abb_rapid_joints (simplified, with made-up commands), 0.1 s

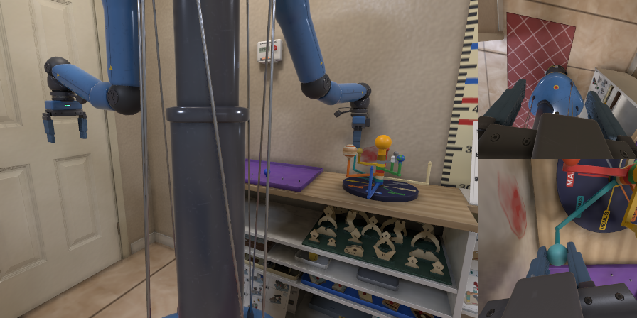R joints 60 26 69 0 -93 60, 346 -676 154, 0 0 -100, -86 50 0, 30. L joints 54 -6 119 1 -112 -3, 278 450 226, 2 3 -100, 76 -65 0, 94. Torso joints 808. Base. Camera -704 6 339, 97 -15 -21, -15 -99 -1
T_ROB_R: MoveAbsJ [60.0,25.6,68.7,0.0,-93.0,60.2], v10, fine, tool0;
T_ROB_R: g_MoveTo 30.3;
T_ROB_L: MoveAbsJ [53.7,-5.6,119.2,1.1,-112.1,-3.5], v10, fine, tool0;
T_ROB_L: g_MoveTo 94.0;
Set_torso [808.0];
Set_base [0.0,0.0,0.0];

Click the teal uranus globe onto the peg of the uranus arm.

T_ROB_R: MoveAbsJ [60.0,25.7,68.6,0.0,-93.1,60.2], v20, fine, tool0;
T_ROB_R: g_MoveTo 44.3;
Set_base [-0.1,0.0,0.0];
